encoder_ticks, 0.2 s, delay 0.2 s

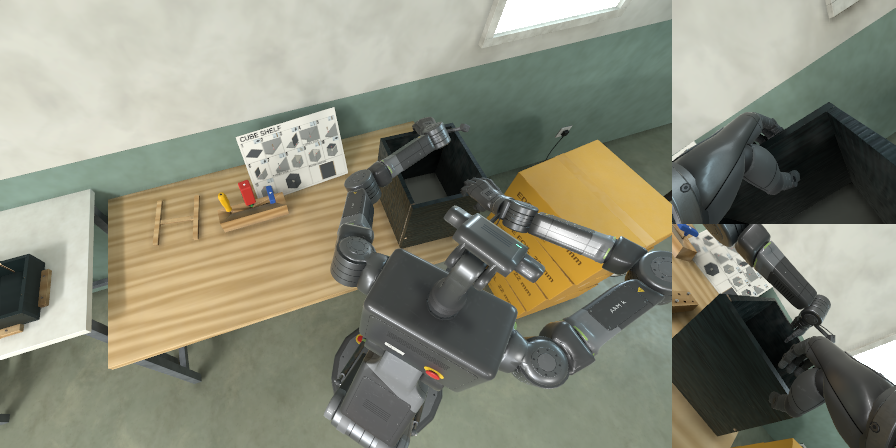R joints 104 32 -106 117 45 -37 45, 461 38 1088, 40 14 -90, 39 87 31, 39, tips 15 19 124, 21 74 126, 4 74 125, -12 75 122, -27 77 109. L joints 66 25 -51 64 14 -75 73, 710 284 1023, 29 1 -96, -72 -65 -23, 47, tips 15 -16 124, 21 -77 125, 4 -77 125, -13 -78 121, -27 -80 109. Torso joints 359. Base. Camera -311 57 2033, 43 28 -86, 52 -85 -2
3231,2408,844,3374,2556,1632,2563,39,15,19,124,21,74,126,4,74,125,-12,75,122,-27,77,109,2800,2330,1466,2772,2204,1196,2873,47,15,-16,124,21,-77,125,4,-77,125,-13,-78,121,-27,-80,109,359,0,0,2048

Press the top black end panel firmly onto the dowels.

3052,2542,907,3436,2208,1723,2547,39,15,19,124,21,74,126,4,74,125,-12,74,121,-27,77,109,2816,2293,1461,2718,2185,1221,2882,46,15,-16,125,21,-77,125,4,-77,125,-13,-78,121,-27,-80,109,359,0,0,2048
